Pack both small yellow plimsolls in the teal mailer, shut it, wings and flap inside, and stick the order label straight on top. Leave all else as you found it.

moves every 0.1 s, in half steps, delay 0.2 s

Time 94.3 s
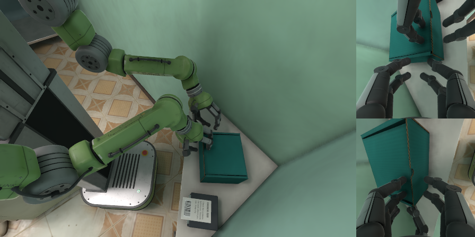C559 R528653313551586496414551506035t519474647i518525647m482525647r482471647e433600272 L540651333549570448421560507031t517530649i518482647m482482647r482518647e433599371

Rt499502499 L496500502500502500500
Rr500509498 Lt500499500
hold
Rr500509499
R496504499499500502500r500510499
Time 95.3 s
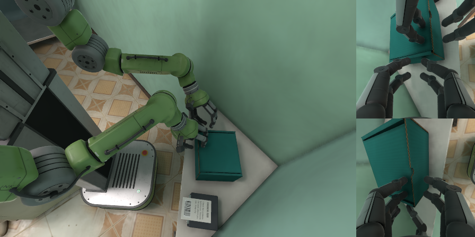C559 R525653315551586495414551508033t519476646i518525647m482525647r482474647e432600271 L537651334547570446421561509020t518518647i518482647m482482647r482518647e431598371

Rt500499500r500511497
R488498499t500504500i500494500m500495500r500509499 L498492503
R476482499r500507499 L500478507
R458474486498500499500t500504500i500494500m500495500r500505500 L500462507500498500500
R442478464499504492500t500504500i500495500m500495500r500504500 L499450504499496502500
R433494435497506488500t500504500m500496500 L501452498493490512500
R434508414496508482500t500502500i500496499m500496499r500503499 L506462492487476525500
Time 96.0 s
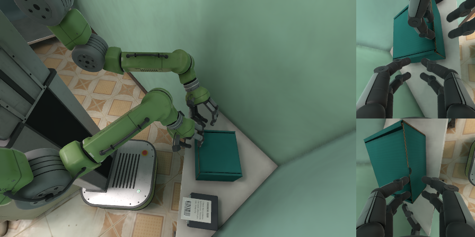C559 R520650314551586495414551508024t519480646i518520647m482520647r482481646e429599268 L537646336548570447421561509020t518518647i518482647m482482647r482518647e430598371

R442516400496510479500t500505498i500490497m500491497r500508497 L511476488482466534500
R450520393495510476500t500501500i500498499m500498499r500501500 L513486490480464537500
R458524392495510476500t500503499i500495498m500495499r500504499 L514490491478462536500
R468528392495510476500t500499502i500505502m500504502r500497502 L513492490478462536500
R482528397496508479500t500499501 L513494490480462537500
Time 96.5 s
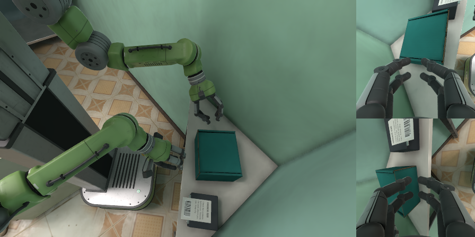C559 R505651291563576488425565512010t519485645i518511645m482512645r482487645e406593250 L539638334543574448410540483020t518518647i518482647m482482647r482518647e436596371

R498530406496506482500 L514496491481462536500
R510528420498504486500i500502500 L516496492482462534500
R515520439497500490500 L516496492484462535500
R515512459498500493500 L516498492484460538500
R510504480 L518498489484458538500
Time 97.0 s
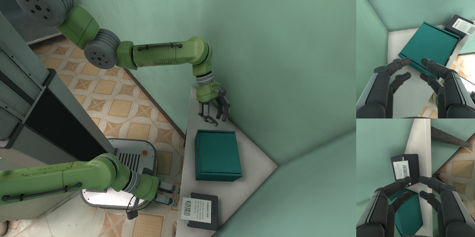C559 R502659264574564482437577515016t519484647i518516647m482516647r482485647e386588263 L543636331536577448416504447020t518518647i518482647m482482647r482518647e444593370

R503500492500500497500 L517498488485458536500
L517498488485458536500
L516498489485456536500
L516498492488458536500
L519498492488458536500
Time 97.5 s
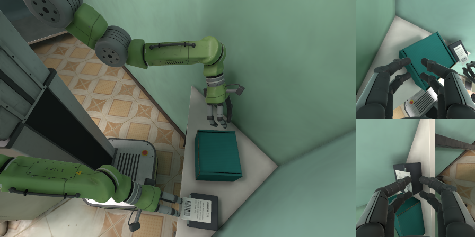C559 R504660259577561481440579514016t519484647i518516646m482516647r482485647e387588274 L548636328528581449447469421020t518518647i518482647m482482647r482518647e454590369

L517500490487458538500
L517500490488458536500
L517498490489460534500
L514498491490464530500
L511498496490474523500
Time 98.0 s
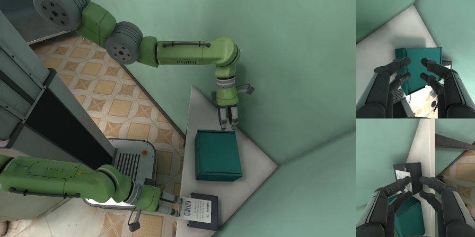C559 R504660259577561481440579514016t519484647i518516646m482516647r482485647e387588274 L552636326520583449495449414020t518518647i518482647m482482647r482518647e464585367

L507500498494484515500
L501500498498492506500
L498498499
hold
hold
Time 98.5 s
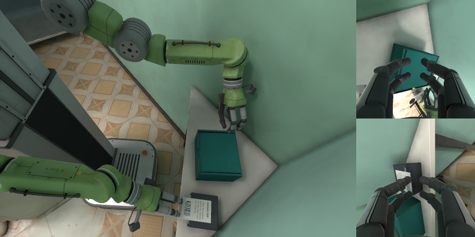C559 R504660259577561481440579514016t519484647i518516646m482516647r482485647e387588274 L555637324515583447523445420020t518518647i518482647m482482647r482518647e469582367

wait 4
R497498500
hold
hold
R513500500
R527502497500500497500
R532502497
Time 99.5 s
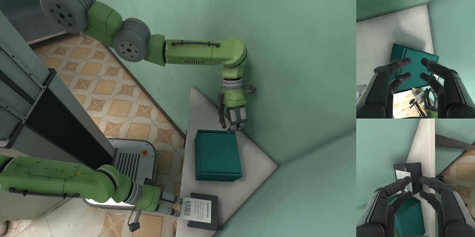C559 R504660259577561481440579514016t519484647i518516646m482516647r482485647e387589274 L555636324515583447523445420020t518518647i518482647m482482647r482518647e469582367

R530502497500500497500
R518500499
hold
hold
hold
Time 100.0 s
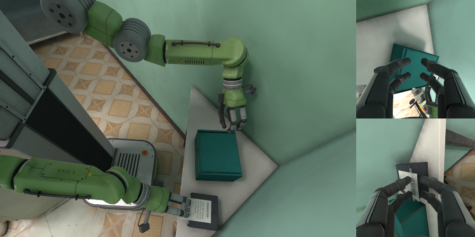C559 R511661258578560481442580514016t519484647i518516646m482516647r482485647e392592274 L555637324515583447523445420020t518518647i518482647m482482647r482518647e469582367

hold
Rt500503500i500498500m500497500r500503500
R500498500t500505500i500495500m500495500r500505500
Rt500505500m500494500r500505500
Rt500505500i500495500m500494500r500505500
Rt500505500i500495500m500494500r500505500
Rt500505500i500495500m500494500r500505500
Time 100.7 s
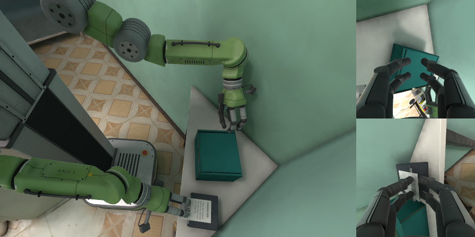C559 R511661258578560481442580514006t519490647i518511647m482510647r482490647e392592274 L555637324515583447523445420020t518518647i518482647m482482647r482518647e469582367

Rt499500500i500495500r500501500
Rt500502499i500498499m500496498r500504498
R499498502t500505498i500495498m500493497r500507497
R497486500i500496498m500494497
R494472501
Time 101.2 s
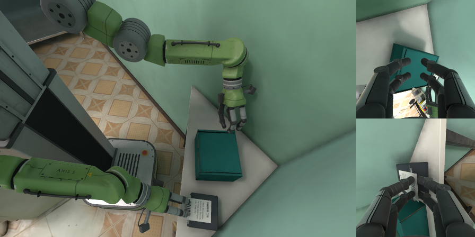C559 R511661258578560481442580514001t519491647i518508647m482507647r482491647e392591274 L555636324516583447523445420020t518518647i518482647m482482647r482518647e469582367

R492458501
R489444502m500496498
R494430501
R499422502
R504418508
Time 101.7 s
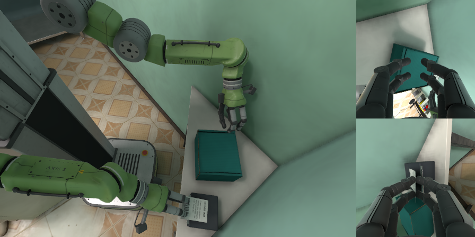C559 R510650258578560481442580514000t519494647i518507646m482506646r482493647e389589274 L555636324515583447523445420020t518518647i518482647m482482647r482518647e469582367

R510420520e497498468
R531444548497498500500
R552472578494496501500
R562488594496496499500
R564498598496496499500
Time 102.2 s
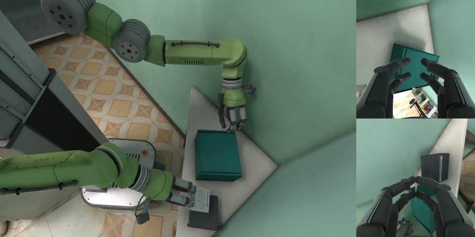C559 R516631269578560481441580511000t519494647i518507646m482506646r482493647e393590262 L555636324516583447523445420020t518518647i518482647m482482647r482518647e469583367

R565500601494494501500
R562498601493494502500
R557496595496494502500
R551498585496494502500
R541498565497494500500
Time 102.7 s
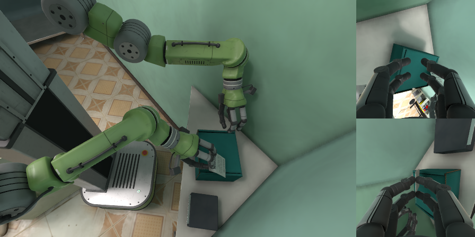C559 R532631293578559481441580505000t519494647i518507646m482506646r482493647e416597261 L555637324515583447523445420020t518518647i518482647m482482647r482518647e469583367

R529498544
R512500521500498500500
R501500506
R497498500
hold
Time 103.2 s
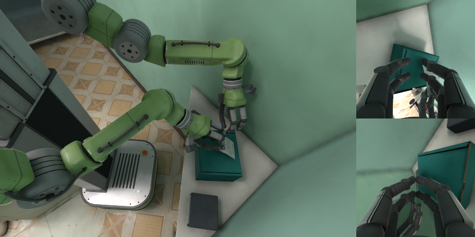C559 R541631306579559482440580502000t519494647i518507646m482506646r482493647e430600270 L555637324515583447523445420020t518518647i518482647m482482647r482518647e469583367

hold
hold
R498512499500496500500
R495526496500494503500
R488530496501494508500t500503498i500497498m500497499
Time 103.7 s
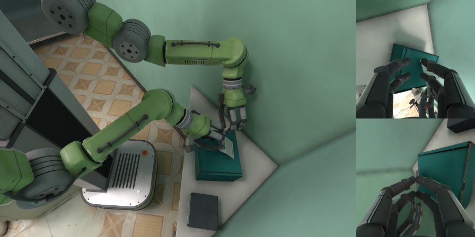C559 R541631306579559483440580502000t519494647i518507646m482506646r482493647e430600270 L555637324515583447523445420020t518518647i518482647m482482647r482518647e469583367

R482530497501496516500
R480530500500498520500
R482532501500500520500 L498500496
R487532500500500520500 L498506479
R493528500501500518500 L498514456
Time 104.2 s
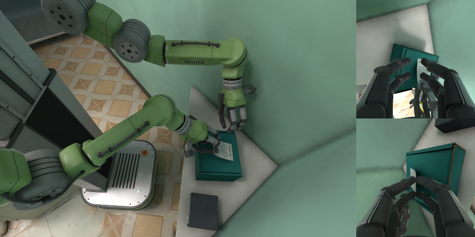C559 R537640305572568486431572500000t519494646i518507646m482506647r482493647e429600269 L555636324516583447523445420020t518518647i518482647m482482647r482518647e469583367

R498522499501500516500 L497522430502500501500
R498518499502500511500 L495528416
R497510500501500506500 L495530429
L496530452
L497526478
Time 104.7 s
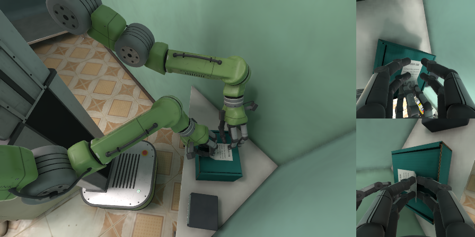C559 R536647305562578486422562500000t519494646i518508646m482506646r482493647e432600271 L555642308515584448523446419020t518518647i518482647m482482647r482518647e471583362

L498520496
L499512502
R500500500 Li500497501
R500500500 L497508500i500495502m500497501
Lm500496501
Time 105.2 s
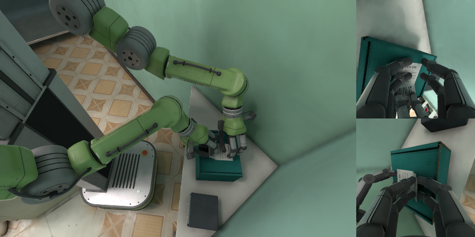C559 R536647305562578486422562500000t519494646i518508646m482506647r482493647e433600272 L555647304515584447523445420016t518518647i518486645m482485646r482518647e473584360

Li500494502
Li500493502m500495501
Rt500501500i500498500m500498500r500503499 Li500492503m500494502
Rt500500499i500499500m500499500r500501500 Li500491503
Rt500499500i500501500m500501500r500499500 Lm500494502
Rt500498500i500502500m500502500r500498500 Li500491503m500494502
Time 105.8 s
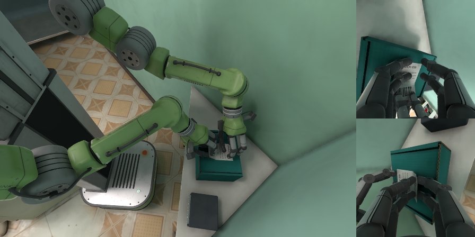C559 R535647305562578486422562500000t519494646i518508646m482507647r482493647e433600272 L555647304515584448523445420017t518518647i518485645m482484646r482518647e473584360

Rt500497500i500503499m500502499r500497499 Li500490503m500493502
Rt500497500i500503500m500503500r500497500
Rt500494500i500507500m500507500r500494500 Li500489503m500493502
Ri500508500m500507500 Lm500493502
Ri500507500m500507500 Li500488503m500492502
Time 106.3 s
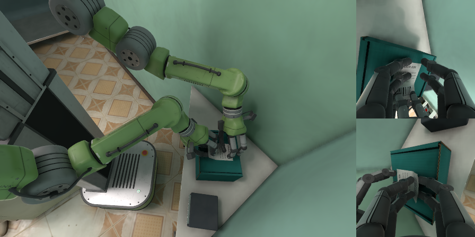C559 R536647305562578486422562500005t519490646i518511646m482509647r482490646e433600272 L555647304515584447523445420018t518518647i518484646m482483646r482518647e473584360

Rt500498501i500505500m500507501
R497500500501500506500m500507501 Li500488504
R498500499500502513500i500504501m500507502 Li500488504
R498500499500502523500 Li500488504m500493503
R500500500500502530500m500506502 Li500487504
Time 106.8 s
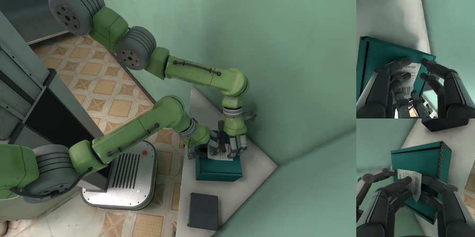C559 R536647305560579487420560500017t519485647i518518646m482514645r482485647e433600272 L555646304515584447523445420019t518518647i518483646m482482646r482518647e473584360

R500498500501502536500i500501500 L498512503502500501500
R496498499501502538500e555492526 Li500487503m500493502e500500500
R493500500502502534500i500501500m500505502
R494500501502500524500i500497500 Li500486503
R497500500499500514500i500496500
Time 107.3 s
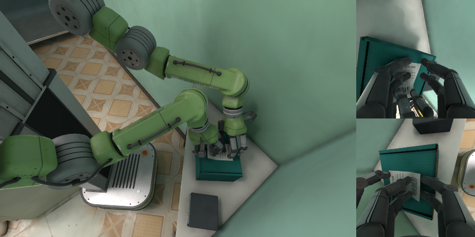C559 R535647305534593487406535502019t519485647i518520647m482516646r482485647e445597278 L555646304516584448523446419019t518518647i518483647m482482647r482518647e473584359

Ri500496500m500503502
Rm500502501 Li500486503
R500502500500500500500
R500502500m500501501 Li500485503
Rm500501501
R497502500
R494502501m500501500
Rm500501500
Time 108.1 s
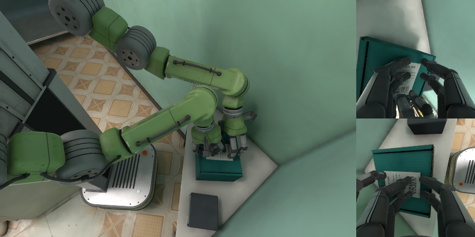C559 R534647305526596487404526503014t519485647i518515647m482517647r482485647e450596280 L555646304516584448523446419019t518518647i518483647m482482647r482518647e473584359

R500500500 Li500485503m500493501
hold
hold
Li500484503
hold
R502500501 Lm500494502
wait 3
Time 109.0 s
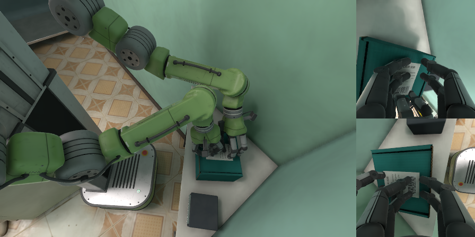C559 R534647305526596487404526503014t519485647i518515647m482516647r482485647e449596280 L555646303516584448523446419020t518518647i518482646m482481646r482518647e473584359

R498500499m500500501
R496502499m500500501 Li500484503m500495502
Rm500499500
Rm500501500
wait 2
R497500500 Lm500495502
R494500501m500502500
Li500483504
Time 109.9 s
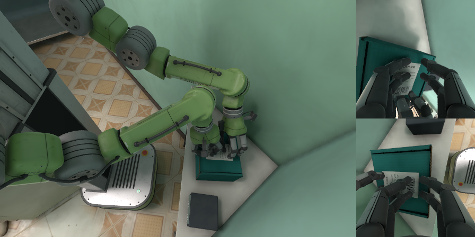C559 R533648305526596487404526503014t519485647i518515647m482514647r482485647e449596280 L555646303515584448523446419020t518518647i518482646m482481647r482518647e473584359

hold
Lm500496502
hold
R500496500
R492482497m500500501
R484468488502498497500 L496512505
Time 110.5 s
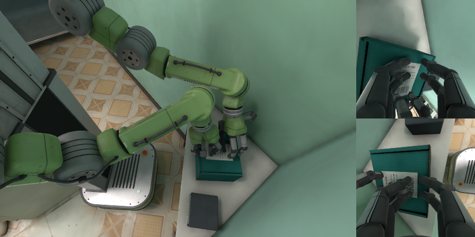C559 R533647305526596487404526503014t519485647i518515647m482516646r482485647e448596279 L555646304516584448523446419020t518518647i518482647m482482647r482518647e473584359

R477458460504496491500m500499500 L495504504m500496501
R473454433506492485500 L493496502
R470450413507490480500 L481498498
R468448406510490477500 L469502495i500487502m500501499
R470450410508492479500 L472512497i500490502m500503499
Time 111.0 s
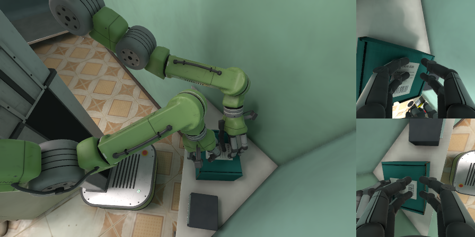C559 R528638295534594492406534500014t519485647i518515647m482515647r482485647e439597274 L555645303515584448523446419025t518518647i518477648m482479648r482518647e472583359

R472454420507492480500 L486518499i500492501m500503499
R481466438505494484500 L494518501i500492501
R489478457503496490500 L494514501i500492502
R495490476501498496500 L490504500i500492503
L478496499i500492503
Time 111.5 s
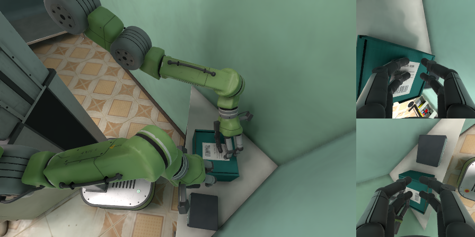C559 R522626275550586502414550496014t519485647i518515647m482515647r482485647e418595271 L551646303516584448523446419023t518518647i518479647m482481647r482518647e469584360

L452496501
L430502503i500495502
L444512505i500497501
L474520505i500498500
L492518501499500502500i500497500
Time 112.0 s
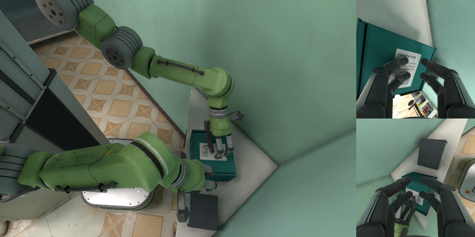C559 R521625272551586503414551496014t519485647i518515647m482515647r482485647e416595272 L541645303516584448523446419024t518518647i518478648m482481647r482518647e459586362

R503500500 Li500495501
hold
hold
Li500493503
hold
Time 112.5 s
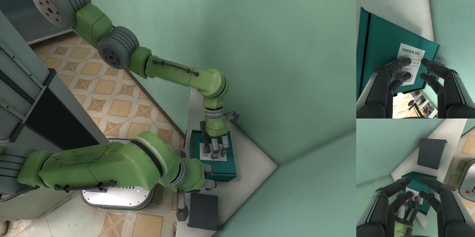C559 R521625273551586502414551496014t519485647i518515647m482515647r482485647e416595272 L540647303516584448523446419019t518518647i518483646m482483646r482518647e459586363

Rt500498500i500502500m500502500r500497500 L497506500t500503499i500489503m500496500r500503500
Rt500492500i500508500m500508500r500492500 L496490502t500508500i500482503m500489500r500508500
Rt500487500i500513500m500513500r500487500 L492472507499498502500t500513500i500474502m500481500r500513500
Rt500485500i500516500m500516500r500485500 L477462535497488500500t500511500i500474500m500486500r500512500
L459462565494480498500t500507500i500486498m500494500
L446466587492472497500i500503499
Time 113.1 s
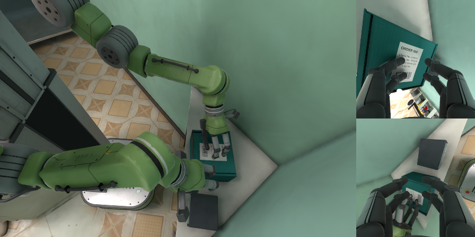C559 R522625272551586503414551496034t519474647i518524647m482524647r482476647e416595272 L539643304517584448525445420048t518529647i518465648m482470647r482527647e458586363

L438468596491468496500i500509499
L440472595491470496500i500509500
L447474585492472497500
L459480565496478499500i500503500
L474486545498484499500
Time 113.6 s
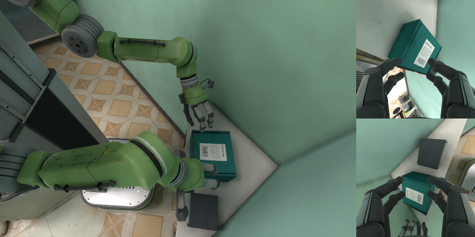C559 R521625273551586502414551496051t519467647i518533647m482533647r482467647e416595272 L524634330535579449544438435051t518533647i518466647m482467646r482533647e426583372

L487494525498492499500
hold
hold
hold
R507508518
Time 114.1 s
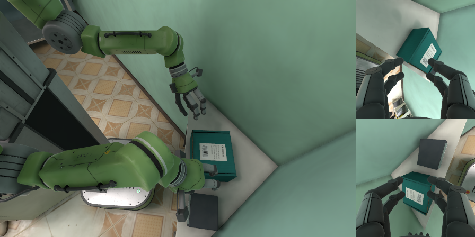C559 R521625272551586502414551496051t519467647i518533647m482533647r482467647e416595272 L520632336539578450548437439050t518533647i518467647m482467646r482533647e419581372

R516518539500502503500e506500495 Le500516500
R528528563500504507500
R538536580500504510500
R544540592500504510500
R542542594500506510500
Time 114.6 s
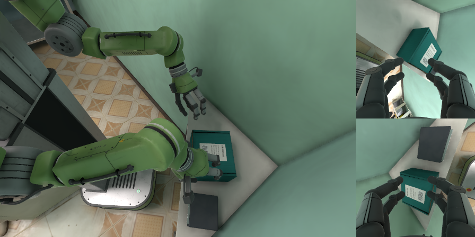C559 R526629282548588501412548497051t519467647i518533647m482533647r482467647e421595270 L520632336539578450548437439050t518533647i518467647m482467646r482533647e419583372

R538540583501506508500
R530538567502504507500
R517534540
R504532515502500501500
R499528502
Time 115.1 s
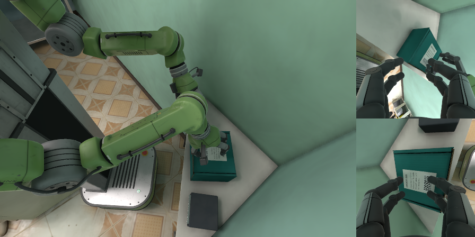C559 R536641304541591499409541501051t519467647i518533647m482533647r482467647e440597274 L521632336539578450548437439050t518533647i518467647m482467646r482533647e419583372

R496524499
R498512499 L498498499
R498510499i500501500
hold
Ri500503501
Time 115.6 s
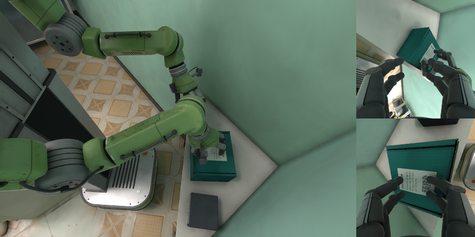C559 R536646305541591499409541502048t519467647i518531646m482531646r482467647e441598275 L520632336539578450548437439050t518533647i518467647m482467646r482533647e419583372

R501504498m500503501
R501492498i500504501m500504501
R500476497i500504501
R498460493
R492454484500498497500i500499500m500499500
R477458458499496494500
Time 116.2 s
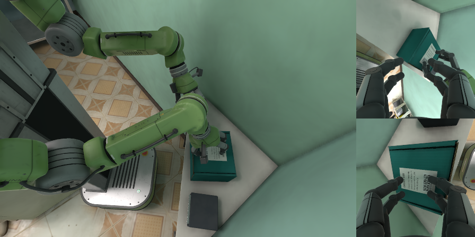C559 R536643305541591500409541502051t519467647i518534647m482534647r482467647e441598275 L521632336538578450548437439050t518533647i518467647m482467646r482533647e419583372

R466462432500496493500
R458462416500496490500
R455462409500496490500
R459464415499496492500
R464468424499496492500
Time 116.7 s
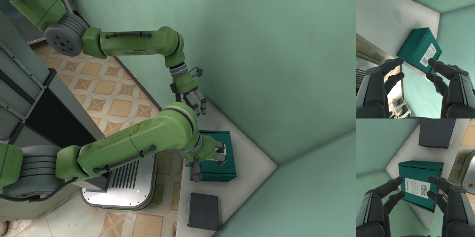C559 R528631287547588502412547498051t519467647i518533647m482533647r482467647e426596270 L520632336538578450548437439050t518533647i518467647m482467646r482533647e419583372

R473476440498496493500
R480484460498498496500
R490492480
hold
hold
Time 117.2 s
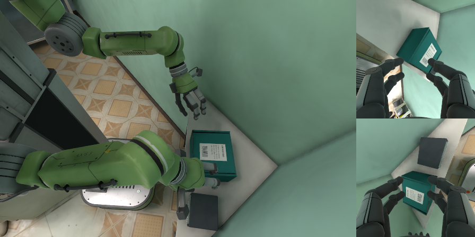C559 R521625273552586503414552495050t519467647i518533647m482533647r482467647e416594272 L520632336539578450548437439050t518533647i518467647m482467646r482533647e419583372

hold
hold
hold
hold
hold
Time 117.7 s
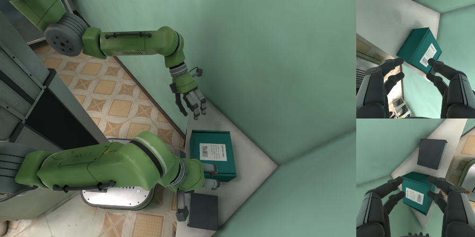C559 R521625273551586502414551495050t519467647i518533647m482533647r482467647e416594272 L520632336539578450548437439050t518533647i518467647m482467646r482533647e419583372

hold
hold
hold
hold
hold
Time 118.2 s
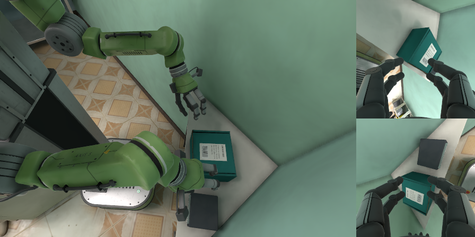C559 R521625273551586502414551495050t519467647i518533647m482533647r482467647e416594272 L520632336539578450548437439050t518533647i518467647m482467646r482533647e419583372

done
